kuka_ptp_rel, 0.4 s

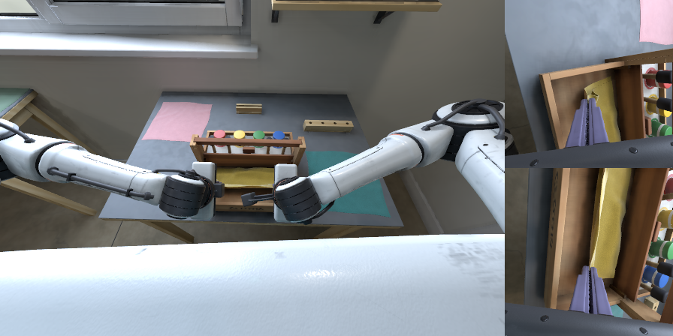R joints 76 27 -110 132 -144 93 26, 367 -88 51, 49 -3 -87, 87 -6 49, 2. L joints 76 34 -109 134 34 -86 15, 379 101 52, 49 -3 -87, 87 -5 49, 2. Torso joints 348. Base. Head -2 58. Camera 139 -2 542, 53 -2 -85, -3 -100 0

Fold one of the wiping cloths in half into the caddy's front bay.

R: PTP_REL {A1 -1.30, A2 -0.64, A3 -0.56, A4 0.61, A5 -0.45, A6 0.70, A7 1.16}
R: GRIP(3.7)
L: PTP_REL {A1 -1.23, A2 -0.54, A3 -0.64, A4 0.55, A5 -0.44, A6 -0.98, A7 0.87}
L: GRIP(3.9)
